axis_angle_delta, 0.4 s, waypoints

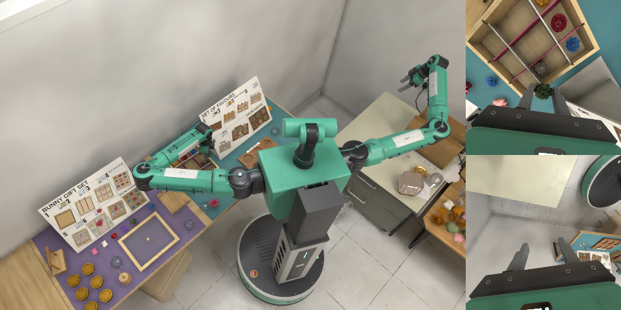R 475 -751 282, 28 37 -89, -79 61 0, 62. L 433 339 103, 0 0 -100, 92 -39 0, 37. Base. Camera -562 411 1630, 53 -11 -84, -24 -97 -2

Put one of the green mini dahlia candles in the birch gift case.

right position: 0.1 0.0 -0.1; rotation: -0.13 0.99 0.03 0.1
left position: 3.6 4.0 -2.5; rotation: 0.11 0.09 0.99 2.8; gripper: 0.0
base: 0.0 0.0 0.0
